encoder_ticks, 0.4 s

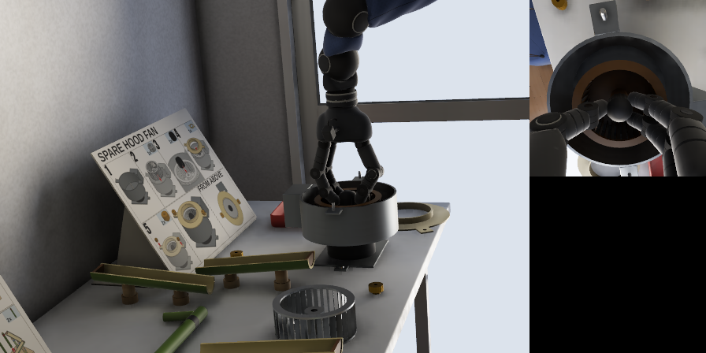R joints 126 42 -125 110 -73 21 156, 725 -279 923, 0 0 -100, 100 -4 0, 25, tips 0 -24 176, 15 23 178, -15 23 177. Torso joints 539. Base. Camera 38 1237 1412, 48 -84 -26, -87 -48 -9
3481,2522,629,3302,1220,2288,3820,25,0,-24,176,15,23,178,-15,23,177,539,0,0,2048

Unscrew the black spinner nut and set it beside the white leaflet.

3484,2523,627,3302,1221,2290,3758,8,0,-7,170,15,8,174,-15,10,173,539,0,0,2048
